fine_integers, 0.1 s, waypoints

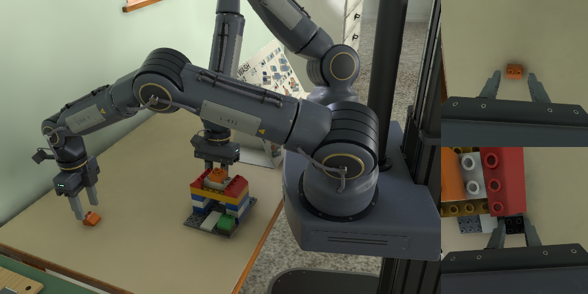R 356 -3 31, 6 19 -98, 95 -30 0, 30. L 656 143 45, 0 0 -100, -12 -99 0, 48. Base. Camera 141 846 639, 20 -85 -49, -98 -18 -7
35641,-313,3062,-24232,-17835,-2475,3037,65569,14269,4469,-31335,1903,23,4836,0,0,0

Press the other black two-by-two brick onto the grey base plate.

35619,-177,2335,-24350,-17818,-2483,0,65571,14286,4477,-31330,2010,15,4836,-45,-11,-2
